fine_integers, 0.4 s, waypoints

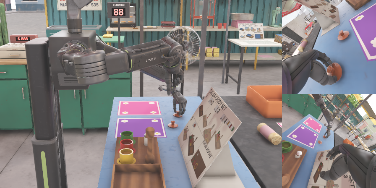R 451 -251 321, 0 0 -100, 34 94 0, 44, tips 13 11 104, 20 67 105, 5 68 105, -8 34 56, -17 33 50. L 570 268 27, 0 0 -100, -49 87 0, 36, tips 13 -15 104, 20 -63 106, 5 -63 105, -8 -34 55, -18 -33 50. Base. Camera 294 -1385 670, 4 95 -31, 100 -4 0
45095,-25068,32085,-5434,-30940,11,4433,1273,1063,10443,1975,6744,10500,494,6768,10545,-808,3369,5559,-1745,3300,5016,57027,26767,2664,7990,-30367,-51,3591,1253,-1486,10448,2008,-6331,10558,519,-6344,10533,-796,-3381,5538,-1814,-3319,4956,0,0,0

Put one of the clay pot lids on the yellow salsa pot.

45115,-25067,32084,-5433,-30939,17,4449,1202,1023,10446,1974,6748,10497,493,6774,10542,-810,3376,5498,-1726,3301,5030,57045,26757,2667,7994,-30374,-58,2046,1258,-2204,10452,2009,-5309,10561,518,-5506,10535,-800,-3381,5549,-1792,-3316,4932,-1,2,0
